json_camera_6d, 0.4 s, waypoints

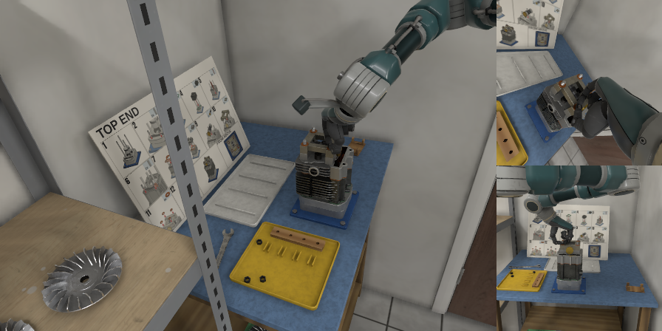R 193 -40 804, 10 78 61, -6 -61 79, 2, tips 18 34 106, 19 57 108, 7 45 63, -10 43 56, -22 42 51. Base. Camera 1443, -10 -82 -57
{"arm": {"position": [0.193, -0.040, 0.804], "rotation": [-0.993, 0.118, 0.012, -0.063, -0.610, 0.790], "gripper": 0.002, "thumb": [0.018, 0.034, 0.106], "index": [0.019, 0.057, 0.108], "middle": [0.007, 0.045, 0.063], "ring": [-0.010, 0.043, 0.056], "little": [-0.022, 0.042, 0.051]}, "base": [0.000, 0.000, 0.000]}

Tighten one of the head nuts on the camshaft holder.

{"arm": {"position": [0.192, -0.041, 0.806], "rotation": [-0.922, 0.296, -0.250, -0.377, -0.532, 0.758], "gripper": 0.004, "thumb": [0.018, 0.033, 0.106], "index": [0.019, 0.058, 0.108], "middle": [0.007, 0.044, 0.063], "ring": [-0.010, 0.043, 0.056], "little": [-0.021, 0.041, 0.051]}, "base": [0.000, 0.000, 0.000]}
